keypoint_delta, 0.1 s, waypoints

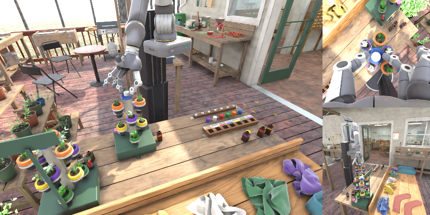R -180 377 725, -21 91 -36, -87 -1 49, 34, tips 0 -30 176, 30 110 168, 0 27 178, -30 111 168. Base. Camera 1520, -1 55 83, 100 2 0

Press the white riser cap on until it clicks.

R498493500508500498500501502t500499500i500513491m500501500r500513490 B500500499
